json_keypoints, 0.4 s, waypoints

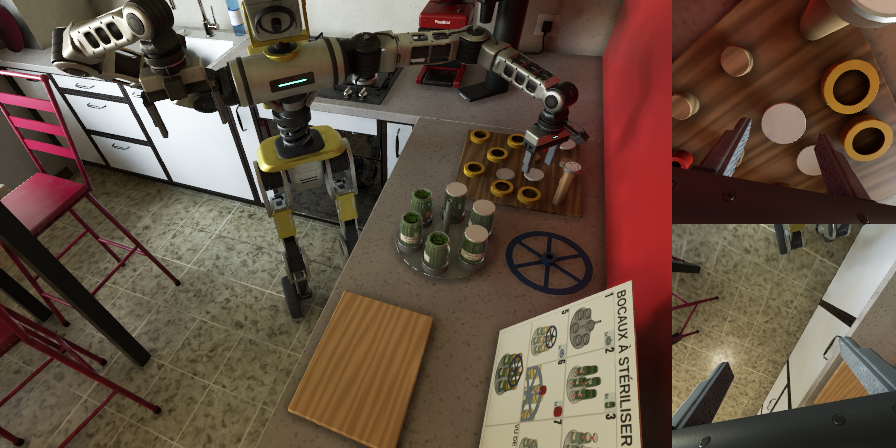R 330 -240 1298, 0 0 -100, 0 100 0, 110. L 374 613 956, 0 0 -100, 10 -100 0, 67. Base. Camera 1106 -112 1725, -68 12 -73, 27 96 -10
{"right": {"points": [330.0, -239.8, 1417.8, 330.0, -304.7, 1297.8, 330.0, -174.7, 1297.9]}, "left": {"points": [373.2, 613.5, 1075.6, 377.7, 570.1, 955.7, 369.3, 656.5, 955.5]}, "base": [0.0, 0.0, 0.000]}

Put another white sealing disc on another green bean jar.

{"right": {"points": [330.1, -239.8, 1417.8, 330.1, -304.7, 1297.7, 330.1, -174.7, 1297.8]}, "left": {"points": [372.4, 613.7, 1046.4, 376.6, 570.2, 926.4, 368.3, 656.7, 926.3]}}
